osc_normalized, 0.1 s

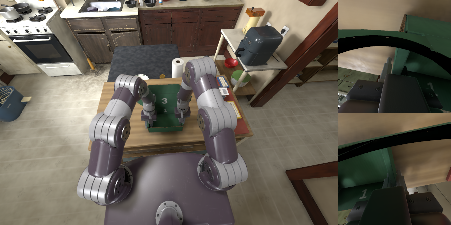R 408 -133 946, -13 -2 -99, -5 -100 2, 13. L 408 91 921, -29 14 -95, -10 -99 -11, 20. Base. Head -6 58. Camera 6 -7 1714, 53 -5 -85, -10 -99 0

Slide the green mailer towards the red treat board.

[0.000, 0.000, 0.000, 0.000, 0.000, 0.000, 1.00, 0.000, 0.000, 0.000, 0.000, 0.000, 0.000, 0.28, 0.000, 0.000, 0.000, 0.000, 0.000]
